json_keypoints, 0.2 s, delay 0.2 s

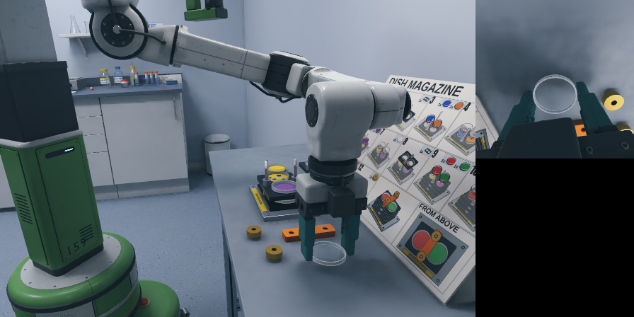R 809 -69 28, 0 0 -100, -78 -63 0, 58. Base. Camera 922 -524 333, -49 81 -31, 86 50 -4
{"arm": {"points": [809.8, -69.2, 147.8, 839.9, -44.7, 27.7, 778.9, -93.8, 27.9]}, "base": [0.0, 0.0, 0.000]}

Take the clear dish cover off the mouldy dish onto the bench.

{"arm": {"points": [809.9, -68.8, 143.2, 838.8, -45.4, 23.1, 780.4, -92.4, 23.3]}, "base": [0.1, 0.0, 0.000]}
